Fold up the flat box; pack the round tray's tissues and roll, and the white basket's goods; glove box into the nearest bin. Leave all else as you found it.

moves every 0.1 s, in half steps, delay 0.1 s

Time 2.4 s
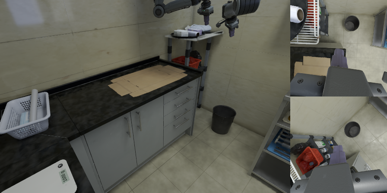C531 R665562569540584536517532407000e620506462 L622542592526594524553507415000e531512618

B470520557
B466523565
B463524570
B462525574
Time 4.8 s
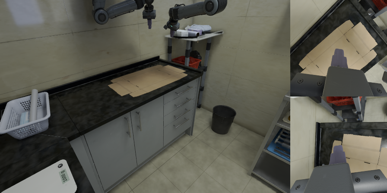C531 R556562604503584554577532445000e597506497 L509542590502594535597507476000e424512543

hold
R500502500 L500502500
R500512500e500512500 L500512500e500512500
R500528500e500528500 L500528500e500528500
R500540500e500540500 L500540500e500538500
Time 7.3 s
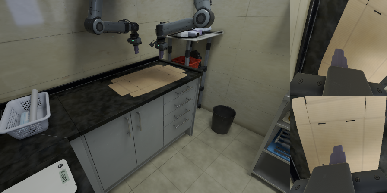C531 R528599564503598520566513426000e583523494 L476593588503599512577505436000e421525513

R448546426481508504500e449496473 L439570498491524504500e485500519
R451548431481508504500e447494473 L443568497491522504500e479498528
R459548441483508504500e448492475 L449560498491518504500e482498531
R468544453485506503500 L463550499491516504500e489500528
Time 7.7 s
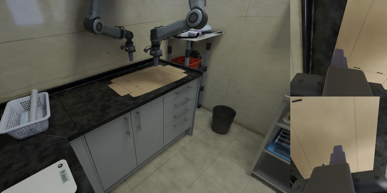C531 R517609548501600505561503421000e572523488 L463609587501600503564501424000e419524516

R483526475491502502500 L480530499495510503500
hold
hold
hold
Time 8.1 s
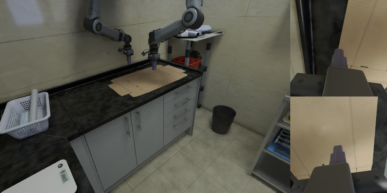C531 R514614543500600500560500420000e566522486 L459614587500600500560500420000e417524520

R500500500
hold
R500512500 L500504500
R502532500 L500512500
R500550498 L498520501
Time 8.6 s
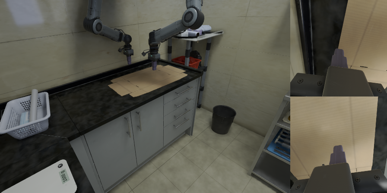C531 R514615543500600500560500420000e565522486 L459614587500600500560500420000e417524520

R501560496 L498524501
R500560498 L500524502
R502552500 L500526502
R502542500 L498526501
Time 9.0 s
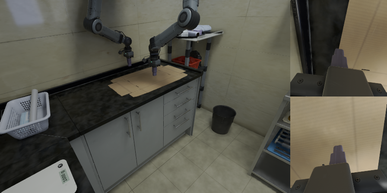C531 R514628542500600500560500420000e559522487 L459619587500600500560500420000e416524522

R499532498 L498522501
R500524498 L500520502
R500516502 L500518500
R501514502 L500516500
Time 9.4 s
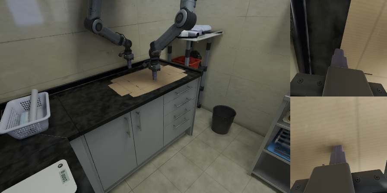C531 R514635542500600500560500420000e556523490 L459625588500600500560500420000e416524525

R500514500 L500514502
R500512498 L500510500
hold
hold
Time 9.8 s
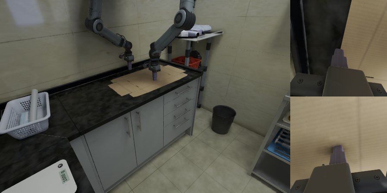C531 R514637543500600500560500420000e556523491 L459628588500600500560500420000e417525526

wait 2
R500510498
R499508496 L498500501
R490506483
R479506468
R468508453
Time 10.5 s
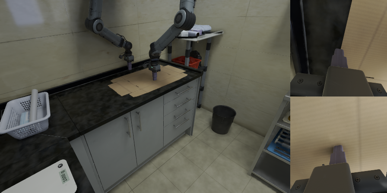C531 R514637543500600500560500420000e555523490 L459628588500600500560500420000e417525526

R466506445e490494489
R467506443e490494489
R469506447 L500502498
R470506452 L498518500
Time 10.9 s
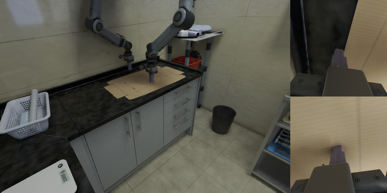C531 R507637533500600500560500420000e553521488 L459628588500600500560500420000e417525526

R475506457 L494534501
R486506472 L496534501
L498526500
L500520498
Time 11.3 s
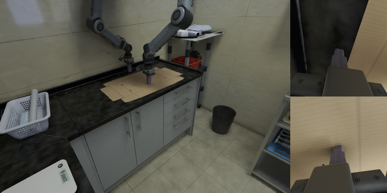C531 R502637526500600500560500420000e550520486 L458633588500600500560500420000e418525529

L500516498
hold
hold
hold
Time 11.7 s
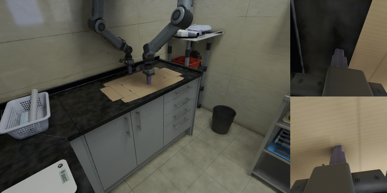C531 R502637525500600500560500420000e550520486 L458637588500600500560500420000e419525531

hold
hold
hold
L499502498
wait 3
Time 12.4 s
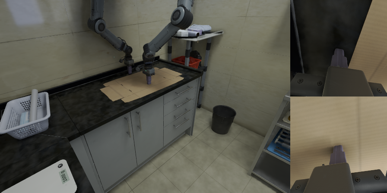C531 R502637525500600500560500420000e550520486 L458637588500600500560500420000e419525531

R499510494 L504500474
R499514494 L510502451
L511506453
L510506474
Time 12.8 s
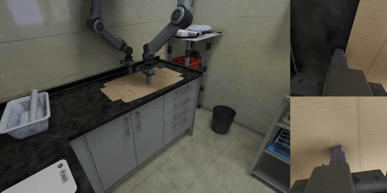C531 R502637525500600500560500420000e550520486 L460637582500600500560500420000e418525528

L509506480
L511504478
L511494478
L512480476
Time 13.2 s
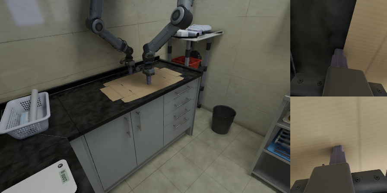C531 R502637525500600500560500420000e550520486 L460637581499600502560502420000e418525526

L514472477
L516470477
L516468477
L513472479
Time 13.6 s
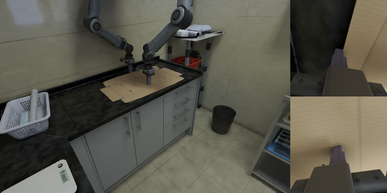C531 R502637525500600500560499420000e550520486 L461631580499600502560502420000e415524523

L501494496
L486520515
L485538519
L491544512
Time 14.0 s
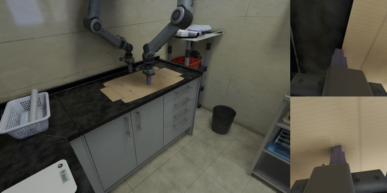C531 R502637525500600500560500420000e550520486 L460632581500600500560501420000e415524523

L506528491
L516506475
L514488477
L514478477
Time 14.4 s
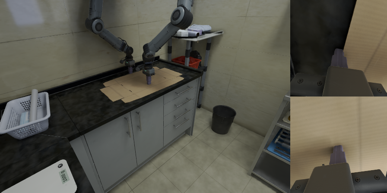C531 R502637525500600500560499420000e550520486 L461636580499600501560501420000e417525525

L517472473
L520468470
L523466466
L525468463
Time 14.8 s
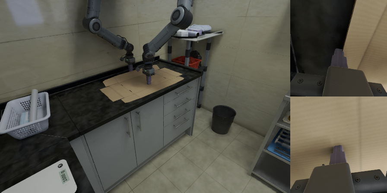C531 R502637525500600499560499420000e550520486 L462629578499600502560502420000e415524521

L529472456
L534474451
L538482443
L541492440
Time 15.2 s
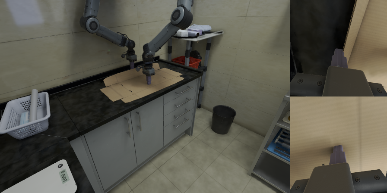C531 R502637525500600500560499420000e550520486 L466622573499600501560502420000e413522516

L541504440
L538510445
L535520449
L532530452
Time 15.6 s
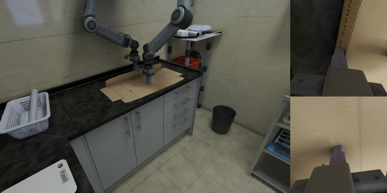C531 R502637525500600500560500420000e550520486 L474621562499600501560501420000e412522514

L526534461
L520534470
L514530477
L513532479
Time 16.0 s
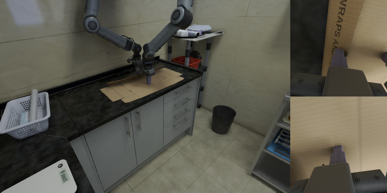C531 R502637525500600500560499420000e550520486 L479627555499600501560501420000e414523516

L511528482
hold
hold
hold
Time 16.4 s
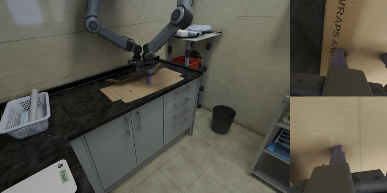C531 R502637525501600500560499420000e550520486 L480629554499600501560501420000e416523516

hold
hold
hold
hold
